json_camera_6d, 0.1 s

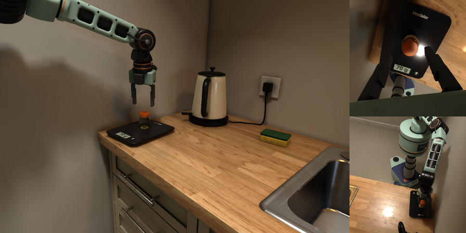R -118 -49 863, -3 89 44, 97 13 -19, 60. Camera 338, 3 -95 -31
{"arm": {"position": [-0.118, -0.049, 0.863], "rotation": [0.223, -0.427, 0.876, 0.974, 0.128, -0.186], "gripper": 0.060}}

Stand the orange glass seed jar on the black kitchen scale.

{"arm": {"position": [-0.130, -0.091, 0.839], "rotation": [0.234, -0.640, 0.732, 0.971, 0.193, -0.143], "gripper": 0.060}}
